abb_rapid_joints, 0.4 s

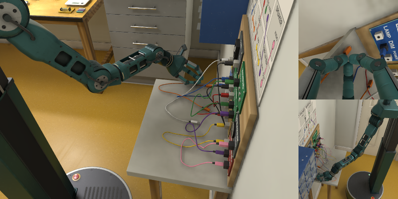R joints -42 25 65 -7 -43 100, 593 312 38, 83 -20 -53, 6 -90 43, 3, tips 0 -10 153, 9 5 152, -9 5 153. Torso joints 703. Camera 447 -539 746, -6 72 -69, 100 3 -6
MoveAbsJ [-42.0,25.3,64.8,-6.9,-43.0,100.3], vmax, fine, tool0;
g_MoveTo 3.3;
Set_thumb [0.0,-9.6,152.7];
Set_index [8.6,5.0,152.4];
Set_middle [-8.8,5.1,152.5];
Set_torso [703.3];

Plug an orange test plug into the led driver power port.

MoveAbsJ [-39.9,27.4,62.4,-4.5,-42.6,97.2], vmax, fine, tool0;
g_MoveTo 10.7;
Set_thumb [0.0,-14.6,152.7];
Set_index [12.6,7.0,152.4];
Set_middle [-12.8,7.1,152.5];
